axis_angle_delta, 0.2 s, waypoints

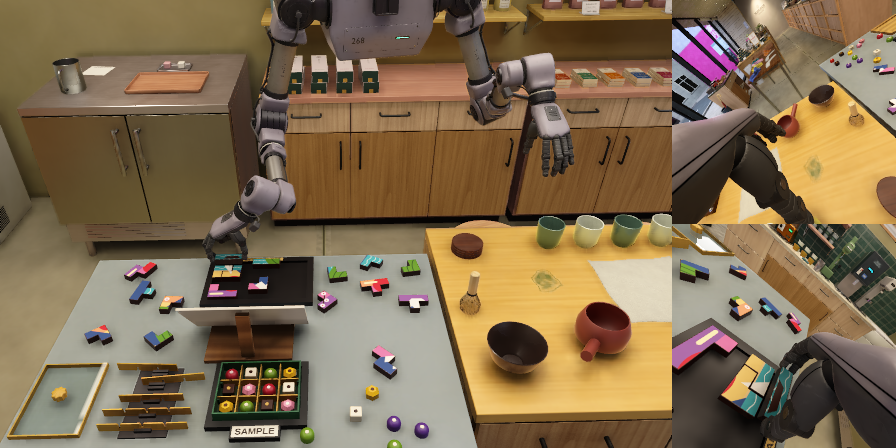R 298 -476 47, -3 -1 -100, -19 -98 1, 70, tips 15 3 124, 24 88 125, 5 89 125, -12 43 56, -28 40 50. L 419 321 311, 0 0 -100, -100 0 0, 96, tips 15 12 123, 26 -105 124, 5 -106 125, -16 -106 122, -40 -102 103. Base. Camera 1491 -407 953, -81 16 -57, 20 98 -1

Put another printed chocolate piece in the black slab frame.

right position: 0.0 0.0 -0.2; gripper: 5.6; thumb: 0.1 1.0 0.0; index: 0.0 -0.5 0.0; middle: 0.0 -0.4 0.0; ring: 0.0 0.0 0.0; little: 0.0 0.0 0.0
left position: 0.0 0.0 0.0
base: 0.0 0.0 0.0
